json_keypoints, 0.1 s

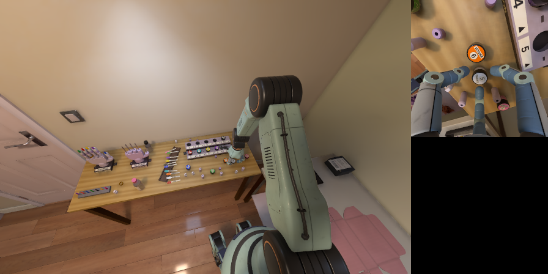R 424 -115 720, 0 0 -100, 49 -87 0, 43, tips 0 -29 146, 26 15 146, -26 15 146. Base. Camera 47 187 1506, 61 -19 -77, -30 -95 0
{"arm": {"points": [424.1, -115.0, 840.2, 408.5, -87.6, 720.2, 439.7, -142.4, 720.2], "thumb": [0.0, -28.9, 146.4], "index": [25.8, 15.0, 146.3], "middle": [-25.8, 15.1, 146.5]}, "base": [0.0, 0.0, 0.000]}

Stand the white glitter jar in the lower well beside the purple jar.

{"arm": {"points": [423.8, -114.9, 838.5, 408.5, -87.5, 718.4, 439.7, -142.4, 718.5], "thumb": [0.0, -29.0, 146.4], "index": [25.8, 15.1, 146.3], "middle": [-25.5, 15.5, 146.2]}, "base": [-0.2, 0.0, 0.000]}
